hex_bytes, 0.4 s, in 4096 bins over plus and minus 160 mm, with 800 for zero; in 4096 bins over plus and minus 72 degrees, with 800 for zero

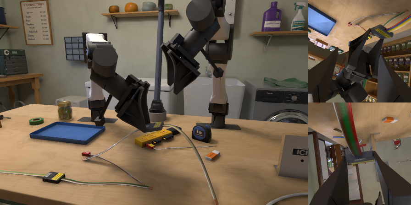R -27 193 522, 80 58 -16, 19 1 98, 48. L 59 90 568, -65 76 3, 16 17 -97, 71. Camera 333, 0 24 97, 100 0 0

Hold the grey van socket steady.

78685D84F7C87EB7F17FC8BC7B581882780144B0F1
